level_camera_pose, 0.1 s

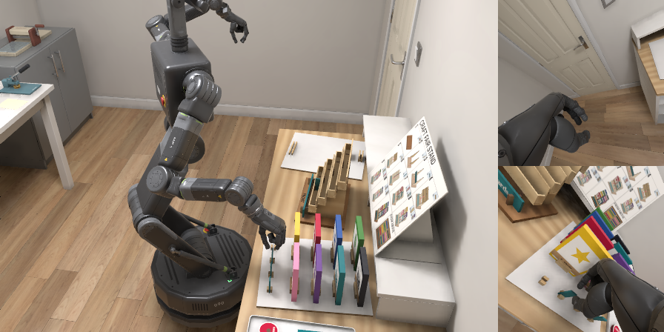R 64 1047 1062, -2 98 -20, 100 0 -10, 6, tips 15 32 124, 15 62 125, 7 43 74, -10 41 66, -22 39 59. L -56 767 2172, 1 100 0, -94 1 -35, 16, tips 15 -31 124, 24 -62 126, 6 -63 125, -10 -40 66, -21 -39 60. Base. Camera 1128, -1 57 82, 100 1 0
R516762516498598480600500490006t500500500i500500500m500500500r500500500l500500500 L486692793501600500406501465016t500500500i500500500m500500500r500500500l500500500 B500500500

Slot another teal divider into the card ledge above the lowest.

R516765516498598480600500490006i501500500 L486692793501600500406500465016l500501500
